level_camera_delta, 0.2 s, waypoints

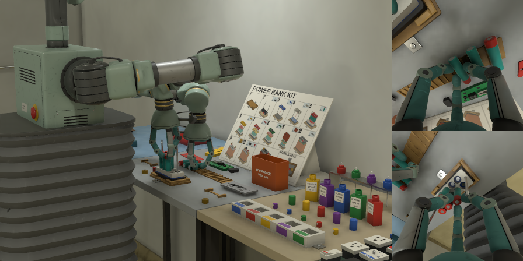R -94 487 2013, 5 100 8, -69 9 -72, 18, tips 0 -18 146, 14 8 147, -15 8 146. L 1 558 2139, 0 100 0, -52 0 85, 19, tips 0 20 147, 13 -10 145, -13 -10 145. Base. Camera 577, 0 20 98, 100 1 0

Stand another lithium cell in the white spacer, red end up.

R500498500500500500501t500499500i501500500m499501500 L500491499499502499485t500492497i497504498m503504498 B500500500
